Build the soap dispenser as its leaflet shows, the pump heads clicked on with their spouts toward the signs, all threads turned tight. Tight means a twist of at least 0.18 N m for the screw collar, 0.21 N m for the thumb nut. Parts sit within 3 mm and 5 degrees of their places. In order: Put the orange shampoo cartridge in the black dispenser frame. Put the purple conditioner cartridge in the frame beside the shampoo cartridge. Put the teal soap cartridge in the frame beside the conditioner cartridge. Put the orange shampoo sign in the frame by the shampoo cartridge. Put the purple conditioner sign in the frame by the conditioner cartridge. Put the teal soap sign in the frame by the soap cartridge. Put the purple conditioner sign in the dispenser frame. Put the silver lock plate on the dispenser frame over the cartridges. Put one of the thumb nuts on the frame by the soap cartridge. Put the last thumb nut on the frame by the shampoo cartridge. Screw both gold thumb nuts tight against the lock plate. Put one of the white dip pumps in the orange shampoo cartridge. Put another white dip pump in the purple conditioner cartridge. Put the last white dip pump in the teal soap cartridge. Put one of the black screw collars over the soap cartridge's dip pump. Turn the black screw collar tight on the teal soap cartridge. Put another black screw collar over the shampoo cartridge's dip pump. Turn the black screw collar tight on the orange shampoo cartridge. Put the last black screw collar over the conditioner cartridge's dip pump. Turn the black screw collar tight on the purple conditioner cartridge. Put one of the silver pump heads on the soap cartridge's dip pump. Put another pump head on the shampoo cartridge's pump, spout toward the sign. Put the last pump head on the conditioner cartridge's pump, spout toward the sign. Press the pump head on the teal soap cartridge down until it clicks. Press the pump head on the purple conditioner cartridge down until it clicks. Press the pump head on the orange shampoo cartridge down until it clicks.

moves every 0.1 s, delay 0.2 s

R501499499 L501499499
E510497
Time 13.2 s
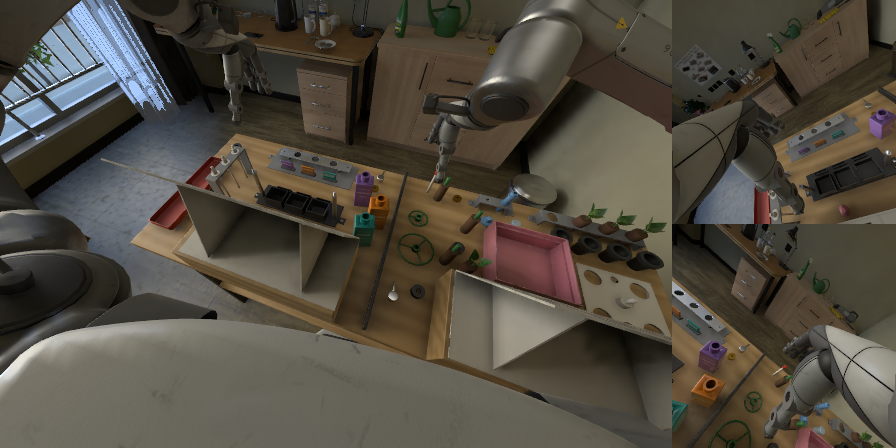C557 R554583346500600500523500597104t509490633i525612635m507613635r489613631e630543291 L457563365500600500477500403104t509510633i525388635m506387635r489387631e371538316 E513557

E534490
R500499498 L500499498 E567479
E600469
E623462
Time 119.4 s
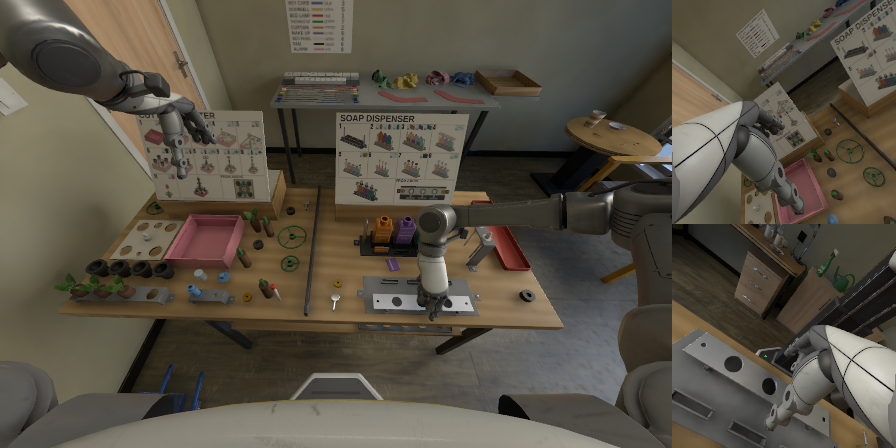C550 R563655311500600500496500400068t509495635i518609635m506550593r489544572e625564304 L428566351500600500499500400104t509510633i525388635m506387635r489387631e355540284 E500550

hold
R500500500500498500500t500504500i499494501m500500496
R498499504500492500500t501507501i500491501e490499510
R495499511500483501500t502510501i500489501e481498518
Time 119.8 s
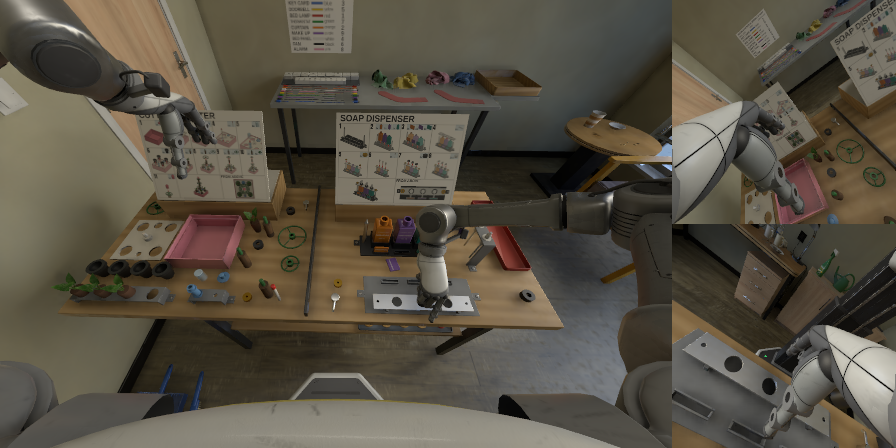C550 R563655311500600500496500400074t509490633i517612634m507547582r489544572e625564304 L428566351500600500499500400104t509510633i525388635m506387635r489387631e355540284 E500550

R490498519500471500500t502510500i500489500
R488498525501461500500t502511500i500489498
R486497529501456500500t502510497i500489494
R486497530500455499500t502510494i500490491
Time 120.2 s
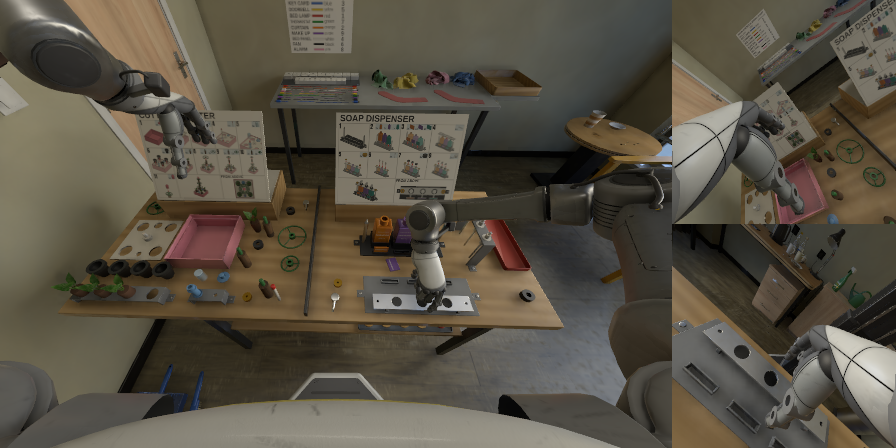C550 R561655316499600500522500402057t510500634i516600636m507547580r489544572e618563311 L428566351500600500499500400104t509510633i525388635m506387635r489387631e355540284 E500550

R486497530501454499500t503510490i500490490
R486497530501453499500t503510491i500496495
R486497530501453500500t501504495i500496497
R486498530501453500500t501502497
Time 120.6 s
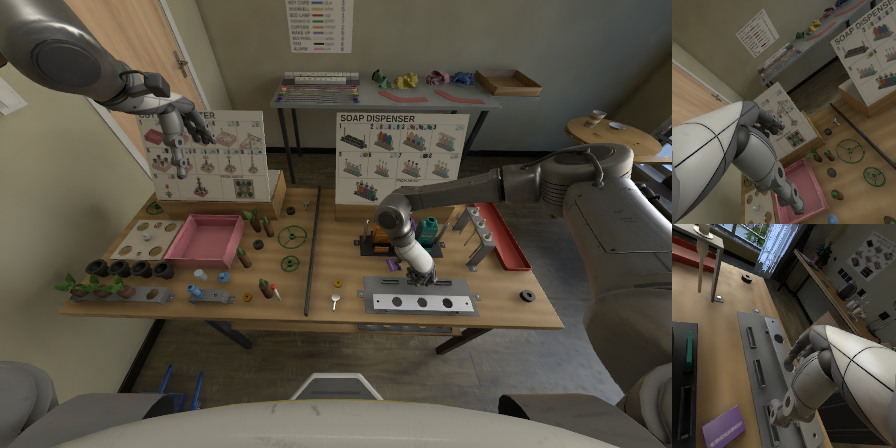C550 R556655329499600499577500436036t513514628i516585626m507547580r489544572e601560323 L428566351500600500499500400104t509510633i525388635m506387635r489387631e356540284 E500550

R487502528501456500500t500500499e475483511
R490507524501462499500t500501499e480489508
R494514514501477500500t499499503i500498500
R498518504501491500500t500504502i501494499m500500498r500500498
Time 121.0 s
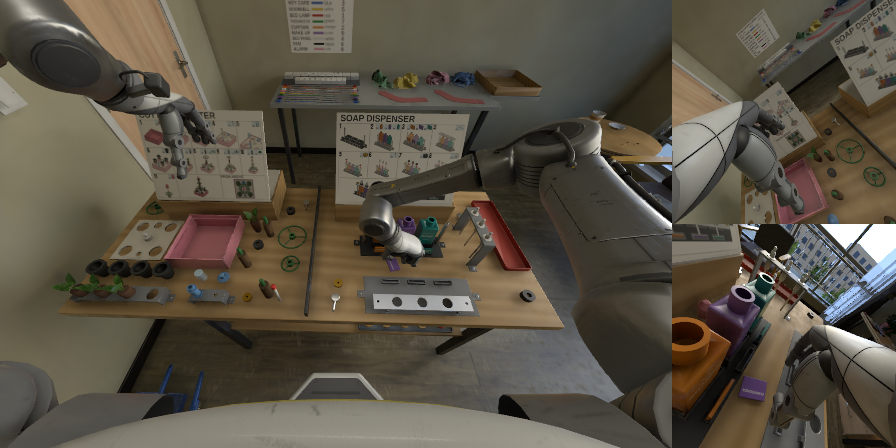C550 R550654342499600499600501499030t514518622i516581624m507547580r489544572e590554329 L428566351500600500499500400104t509510633i525388635m506387635r489387631e356540284 E500550

R501513500t500501500i500499500m500499500r500500499
Rt501502498i500502500m500500501
Rm500500501r500500501
hold
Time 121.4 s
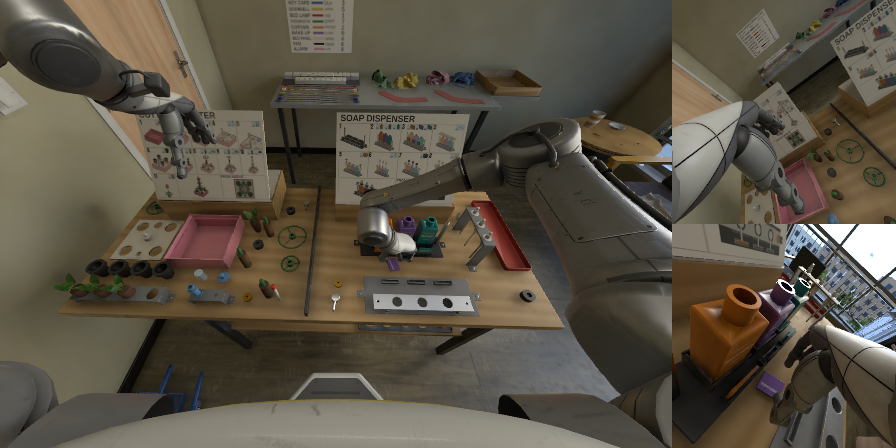C550 R548661346500600500598500520026t515520624i517577623m507547579r489544570e586556330 L428566351500600500499500400104t509510633i525388635m506387635r489387631e356540284 E500550

hold
hold
hold
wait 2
R502505498
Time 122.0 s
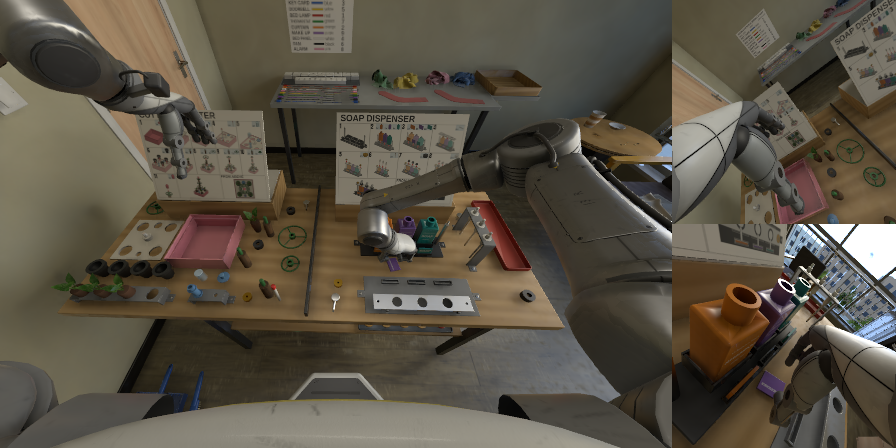C550 R548661346500600500598500520028t515520622i517581623m507547580r489544571e586556330 L428566351500600500499500400104t509510633i525388635m506387635r489387631e356540284 E500550

R502510498
R502512499
R501511499
R501511499500499501500
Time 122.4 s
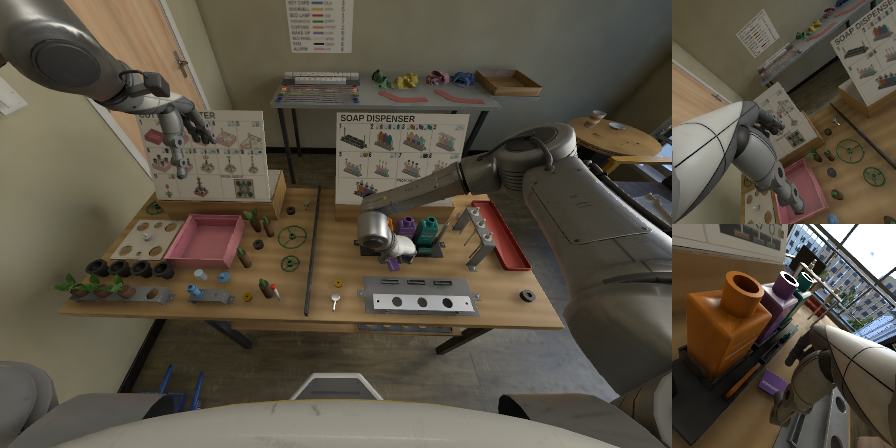C550 R548664345500600500598500520028t515520622i517581623m507547580r489544571e586557330 L428566351500600500499500400104t509510633i525388635m506387635r489387631e356540284 E500550

R501512499
R501511499
R501510499
R501506499
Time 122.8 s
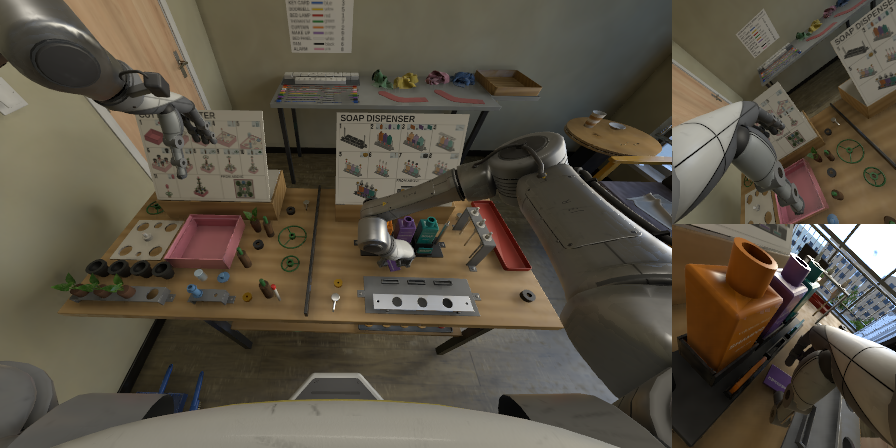C550 R549669345500600500598500520028t515520622i517581623m507547580r489544571e585561329 L428566351500600500499500400104t509510633i525388635m506387635r489387631e356540284 E500550

hold
hold
Rt500503500i500497501
Rt501505500i500496501
hold
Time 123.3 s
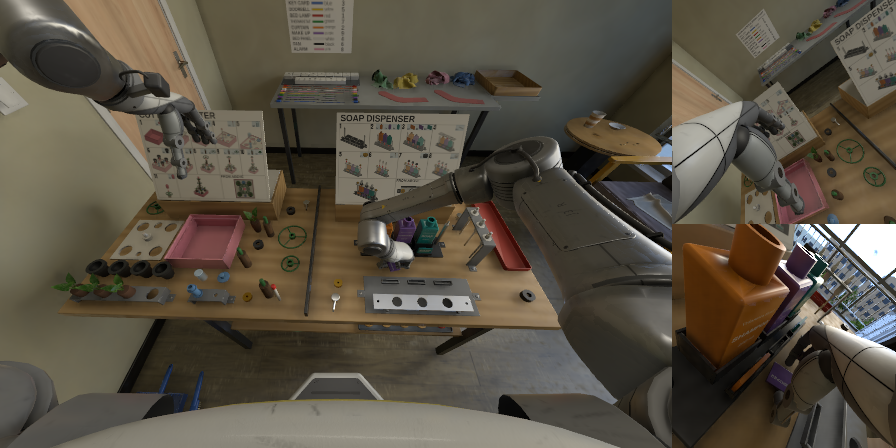C550 R549671346500600500598500521027t515520622i517581623m507547580r489544571e584563329 L428566351500600500499500400104t509510633i525388635m506387635r489387631e356540284 E500550

Rt501504500i501495500
Rt501504500i501495500
Rt501504500i501495500
Rt501504500i501495500
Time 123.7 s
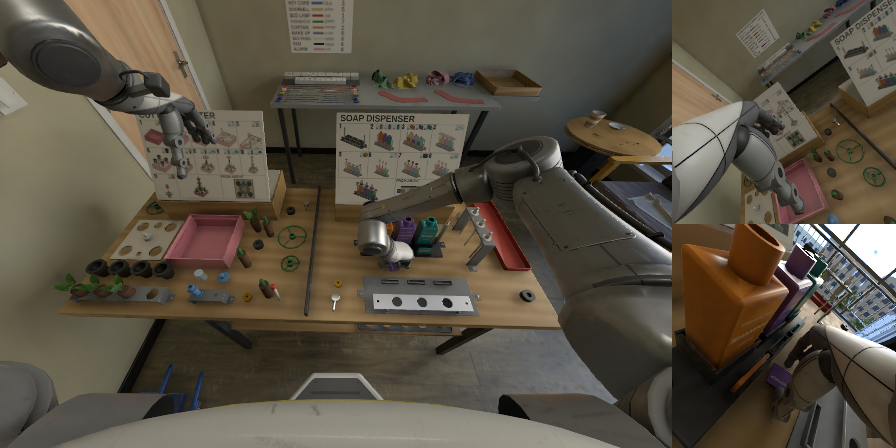C550 R549671346500600500598500521020t516526622i517577623m507547580r489544571e584563329 L428566351500600500499500400104t509510633i525388635m506387635r489387631e356540284 E500550

Rt500501500i500499500
Rt500503499i500497499m500500499r500500499
R500501499t500504499i500496499m500500496r500500497
Rt500505499i500495499
Rt500505499i501495499m500500496r500500497
Rt500505499m500500497r500500497
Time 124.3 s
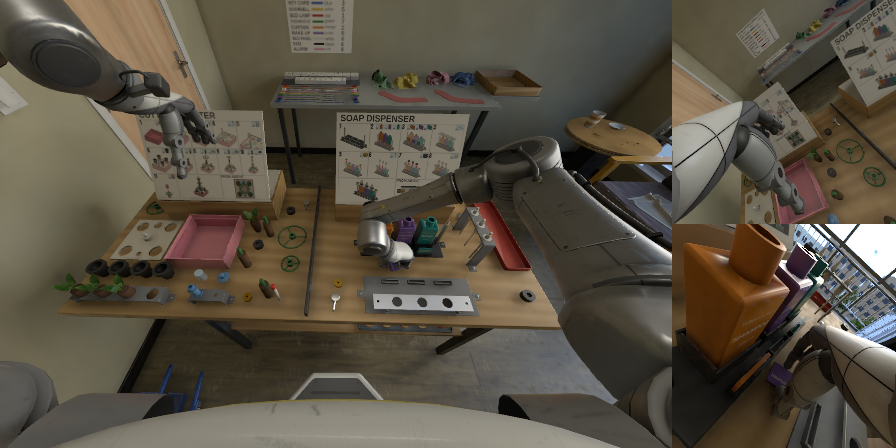C550 R549671346500600500598500521017t516528622i517574623m507547578r489544569e584563329 L428566351500600500499500400104t509510633i525388635m506387635r489387631e356540284 E500550

Rt500504499m500500497r500500497
Rt500504499m500500497r500501497
hold
hold
